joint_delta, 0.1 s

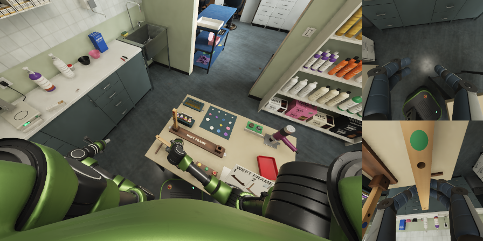R joints -54 -11 107 139 71 102, 380 84 137, 25 40 -88, -85 53 1, 15, tips 0 -15 143, 12 17 146, -12 17 146. L joints 63 -13 120 46 -89 72, 341 518 202, 33 38 -87, 76 -65 0, 48, tips 0 33 145, 12 -32 147, -12 -32 147. Torso joints 825. Base. Camera 103 -1 955, 51 2 -86, 4 -100 0

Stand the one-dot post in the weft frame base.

R501501499500500499485t500528485i500475489m500474488 L499501498499501501501t500500500i500500500m500500500 B484527444
